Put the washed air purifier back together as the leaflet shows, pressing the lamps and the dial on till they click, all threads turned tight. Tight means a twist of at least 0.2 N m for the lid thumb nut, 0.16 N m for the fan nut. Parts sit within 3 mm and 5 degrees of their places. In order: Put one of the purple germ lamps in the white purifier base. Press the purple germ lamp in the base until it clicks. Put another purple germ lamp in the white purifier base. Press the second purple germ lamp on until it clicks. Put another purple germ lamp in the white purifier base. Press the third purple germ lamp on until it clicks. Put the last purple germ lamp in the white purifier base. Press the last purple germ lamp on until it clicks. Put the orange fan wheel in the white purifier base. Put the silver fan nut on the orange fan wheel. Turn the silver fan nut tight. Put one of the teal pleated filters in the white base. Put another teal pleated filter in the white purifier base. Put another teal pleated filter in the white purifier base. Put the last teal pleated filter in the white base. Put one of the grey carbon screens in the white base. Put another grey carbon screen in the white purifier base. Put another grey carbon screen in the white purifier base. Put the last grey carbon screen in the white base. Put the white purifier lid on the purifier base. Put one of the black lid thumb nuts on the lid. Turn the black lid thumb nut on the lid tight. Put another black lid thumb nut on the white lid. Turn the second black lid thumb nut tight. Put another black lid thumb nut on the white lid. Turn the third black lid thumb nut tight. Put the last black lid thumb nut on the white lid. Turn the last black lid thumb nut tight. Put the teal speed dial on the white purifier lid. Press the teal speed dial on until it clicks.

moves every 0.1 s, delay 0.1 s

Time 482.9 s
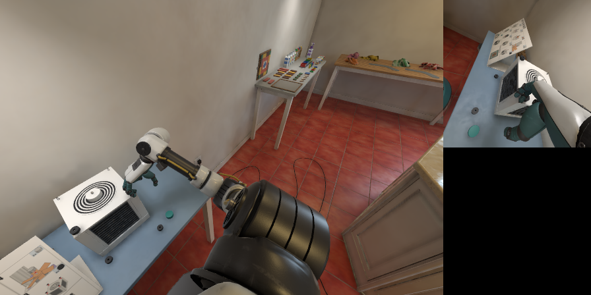C542 R422641346499600500414500449065t515504624i524588626m506581624r490540566l479539560e505619322 E436542

R481500507m500509500
R485499515m499506500
R489499517m498501500
R493499516m499498500
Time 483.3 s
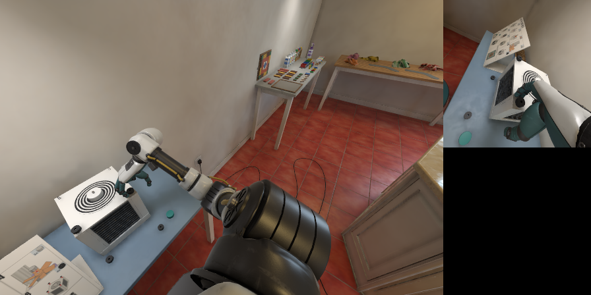C542 R416642348500600500414500449072t515504624i524589626m508594625r490540566l479539560e497619320 E436542

R500498515m499496500
R507498514i498495500m500496500
R514498510m500497500
R519498503i499492500
